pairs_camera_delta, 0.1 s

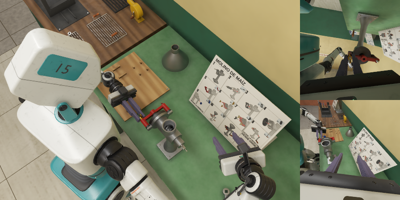R 265 137 972, -10 -35 93, 98 -22 3, 60. L -43 77 1216, 60 68 -42, 79 -40 48, 17. Base. Camera 2096, -9 -47 -88

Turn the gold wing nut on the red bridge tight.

R: position x=+0 y=+0 z=+0 | L: position x=+0 y=-1 z=+0 rotation rx=+8.1 ry=+9.4 rz=-5.9 grip=-17 | base forward=+0 left=+0 turn_left=+0.0
